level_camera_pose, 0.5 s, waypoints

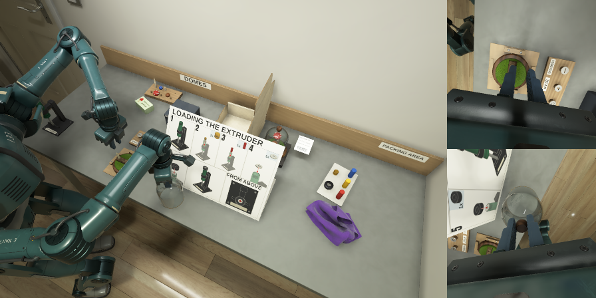R -182 783 452, -2 100 1, 14 1 -99, 20. L -413 825 642, -18 98 10, 47 0 88, 20. Base. Camera 939, 0 80 60, 100 0 0
R455696363498600501514501401020 L397706410482598510547500588020 B500500500

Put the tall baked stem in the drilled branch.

R455696363498600501514501401000 L404699456483597516570500572020
